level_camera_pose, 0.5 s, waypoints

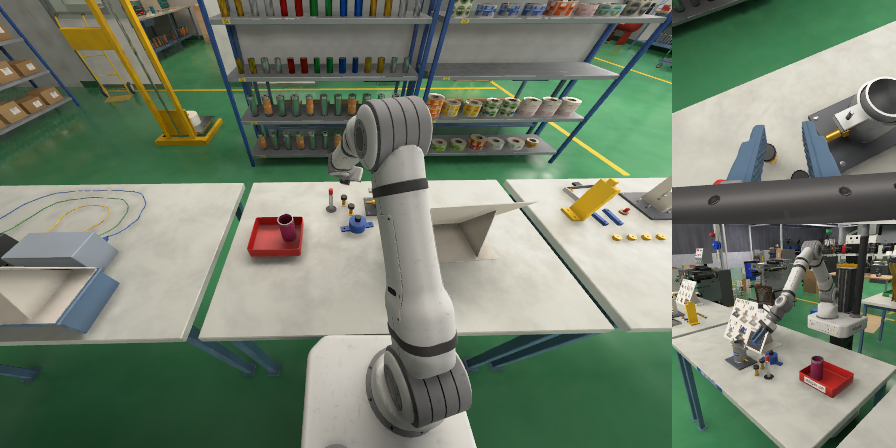R 65 560 751, 24 71 66, 94 0 -34, 33. Base. Head 0 49. Camera 1604, 0 75 66, 100 0 0
R516640438524571566594500466033 B500500500 E500500

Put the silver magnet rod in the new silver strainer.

R494646436514569571598500481033
